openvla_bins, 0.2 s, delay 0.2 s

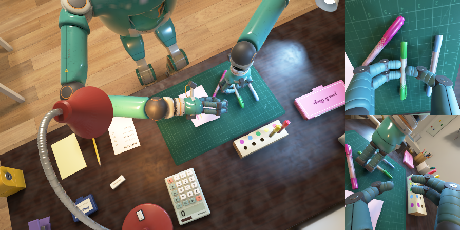R 175 -42 822, 97 -9 24, 26 30 -92, 32, tips 0 -26 129, 12 24 131, -12 24 130. L 240 -102 937, 12 35 93, 97 -26 -3, 5, tips 0 13 128, 12 -10 129, -12 -9 130. Base. Camera 1619, -11 -35 -93

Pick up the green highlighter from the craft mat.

105 112 142 84 106 116 67 128 128 128 128 128 128 128 128 128 125 124 116 125 122 106 0 128 127 128 128 128 128 128 129 127 128 128 128
